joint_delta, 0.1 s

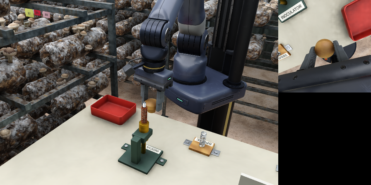R joints -32 27 96 -1 57 -167, 404 211 80, 0 -1 -100, 32 -95 1, 45. Torso joints 478. Camera 790 758 492, -46 -74 -49, -85 52 1

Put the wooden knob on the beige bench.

R502530526499443499490
